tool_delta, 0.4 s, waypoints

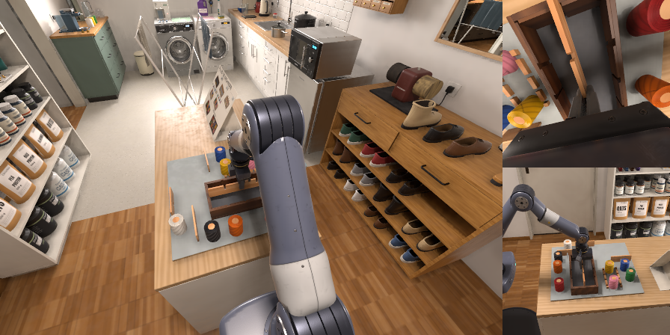R -40 658 567, -1 100 0, 29 0 -96, 5. Base. Camera 749, 0 70 71, 100 0 0

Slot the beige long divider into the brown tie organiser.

R500500508500501500495 B500500500
